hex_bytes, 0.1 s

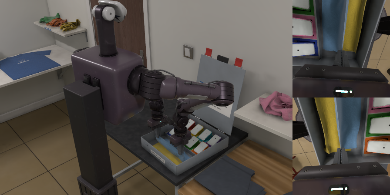R 119 1061 1324, 0 100 0, 82 0 58, 2. L 4 1060 1487, 0 100 0, -81 0 -58, 2. Base. Camera 1137, -3 48 88, 100 6 0

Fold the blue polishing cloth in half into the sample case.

8097C9845800800800F92800832851800800800F91800800800
